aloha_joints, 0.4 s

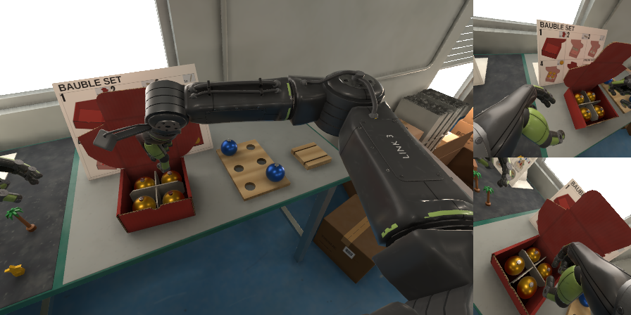R joints 97 25 -91 99 65 -71 60, 530 -13 160, -1 -2 -100, 95 32 -1, 9, tips 17 29 107, 17 65 108, 6 43 74, -10 40 66, -22 40 59. L joints 63 56 -44 85 99 -74 37, 538 245 191, -25 -69 -68, -96 8 26, 57, tips 15 -11 124, 23 -83 125, 7 -83 125, -10 -40 66, -22 -39 60. Torso joints 341. Base. Camera 100 -32 534, 68 -30 -67, -40 -92 0
[1.100, 0.972, -0.761, 1.488, 1.720, -1.300, 0.652, 0.60, 0.015, -0.011, 0.124, 0.023, -0.083, 0.125, 0.007, -0.083, 0.125, -0.010, -0.040, 0.066, -0.022, -0.039, 0.060, 1.697, 0.433, -1.597, 1.726, 1.135, -1.247, 1.053, 0.10, 0.017, 0.029, 0.107, 0.017, 0.065, 0.108, 0.006, 0.043, 0.074, -0.010, 0.040, 0.066, -0.022, 0.040, 0.059, 0.341, 0.000, 0.000, 0.000]

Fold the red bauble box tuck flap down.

[1.105, 0.971, -0.761, 1.487, 1.720, -1.303, 0.655, 0.60, 0.015, -0.010, 0.124, 0.023, -0.083, 0.125, 0.007, -0.083, 0.125, -0.010, -0.040, 0.065, -0.021, -0.039, 0.060, 1.730, 0.406, -1.594, 1.727, 1.115, -1.316, 1.167, 0.10, 0.017, 0.029, 0.106, 0.017, 0.064, 0.108, 0.006, 0.044, 0.074, -0.010, 0.040, 0.066, -0.022, 0.039, 0.060, 0.339, 0.000, 0.000, 0.000]
